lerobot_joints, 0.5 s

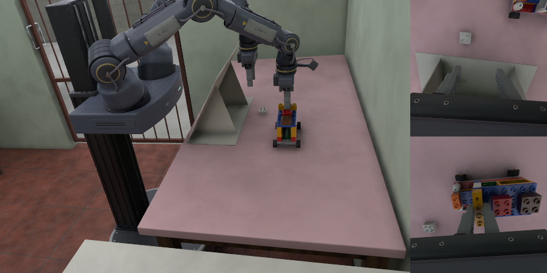R joints -24 74 -11 56 -10 58 26, 595 11 865, 0 0 -100, 0 -100 0, 14. L joints -17 43 -11 105 -21 38 26, 453 139 911, 0 0 -100, 0 -100 0, 60. Torso joints 573. Base. Camera 649 -1120 1417, -27 82 -50, 96 24 -14
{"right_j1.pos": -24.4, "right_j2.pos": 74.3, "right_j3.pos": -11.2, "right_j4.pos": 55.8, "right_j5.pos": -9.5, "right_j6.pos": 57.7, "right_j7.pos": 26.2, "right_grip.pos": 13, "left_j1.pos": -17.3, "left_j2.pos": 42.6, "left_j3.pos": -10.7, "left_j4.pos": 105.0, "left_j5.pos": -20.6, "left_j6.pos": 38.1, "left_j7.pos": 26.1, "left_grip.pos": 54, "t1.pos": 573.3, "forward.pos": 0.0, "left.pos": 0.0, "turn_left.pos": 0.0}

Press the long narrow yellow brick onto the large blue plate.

{"right_j1.pos": -24.3, "right_j2.pos": 74.7, "right_j3.pos": -11.2, "right_j4.pos": 56.2, "right_j5.pos": -9.5, "right_j6.pos": 56.9, "right_j7.pos": 26.3, "right_grip.pos": 0, "left_j1.pos": -17.3, "left_j2.pos": 42.6, "left_j3.pos": -10.7, "left_j4.pos": 105.0, "left_j5.pos": -20.6, "left_j6.pos": 38.1, "left_j7.pos": 26.1, "left_grip.pos": 54, "t1.pos": 573.3, "forward.pos": 0.0, "left.pos": -0.1, "turn_left.pos": 0.0}
